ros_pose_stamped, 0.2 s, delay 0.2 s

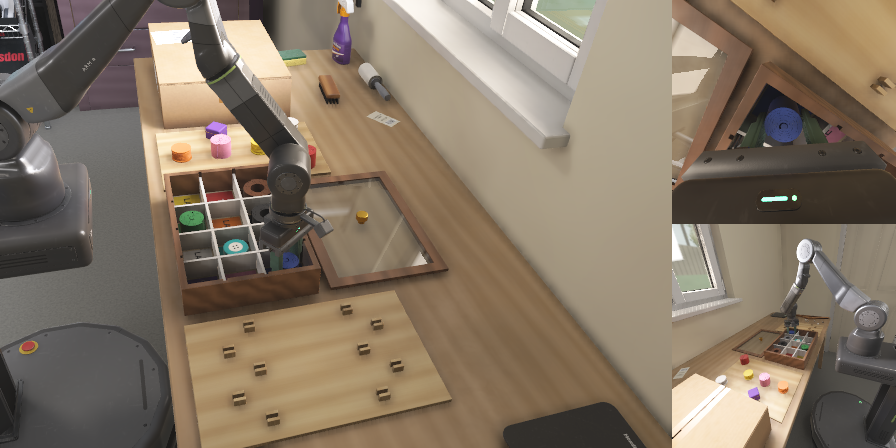R 530 -210 45, 0 0 -100, -78 -62 0, 47. Base. Camera 290 -1059 853, 29 73 -62, 95 -31 8
pose: {position: {x: 0.5300, y: -0.2104, z: 0.0453}, orientation: {x: 0.900, y: -0.436, z: -0.001, w: 0.000}}
gripper: {position: 0.0471}
base: {forward: 0.0000, left: 0.0000, turn_left: 0.000}

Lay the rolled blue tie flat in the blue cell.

pose: {position: {x: 0.5308, y: -0.2105, z: 0.0434}, orientation: {x: 0.900, y: -0.436, z: -0.001, w: 0.000}}
gripper: {position: 0.0581}
base: {forward: -0.0002, left: -0.0002, turn_left: 0.000}
